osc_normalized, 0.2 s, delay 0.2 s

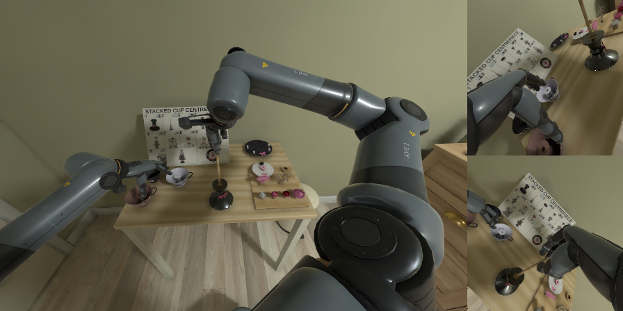R 486 -225 1019, 4 -3 -100, 96 -28 5, 15, tips 17 31 124, 25 63 125, 6 63 125, -13 40 65. L 616 -27 856, 8 -13 -99, -45 88 -15, 96, tips 17 13 122, 29 -106 123, 6 -107 125, -13 -40 67. Base. Head -34 39. Camera 122 -48 1305, 65 -44 -62, -56 -83 0

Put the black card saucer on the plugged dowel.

[0.001, 0.000, 0.039, 0.000, 0.000, 0.000, 0.66, 0.000, 0.000, 0.000, 0.000, 0.000, 0.000, 0.000, 0.000, 0.000, 0.000, 0.000, 0.000, -0.015, 0.021, 0.039, 0.000, 0.000, -0.049, -1.00, 0.000, 0.000, 0.000, 0.000, 0.000, 0.000, 0.000, 0.000, 0.000, 0.000, 0.000, 0.000, 0.000, 0.000, 0.000, 0.000, 0.000]
